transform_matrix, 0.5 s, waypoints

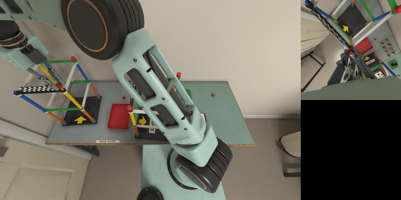R 322 527 418, 0 0 -100, 92 -39 0, 19. Base. Head 0 57. Camera -10 135 807, 54 0 -84, 0 -100 0
matrix: 0.386 0.922 -0.002 0.322 0.922 -0.386 0.001 0.527 0.001 -0.002 -1.000 0.418; gripper: 0.019
base: 0.000 0.000 0.000
head: -0.002 1.002

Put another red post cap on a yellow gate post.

matrix: 0.387 0.922 -0.002 0.323 0.922 -0.387 0.002 0.528 0.001 -0.002 -1.000 0.412; gripper: 0.013
head: -0.003 1.000
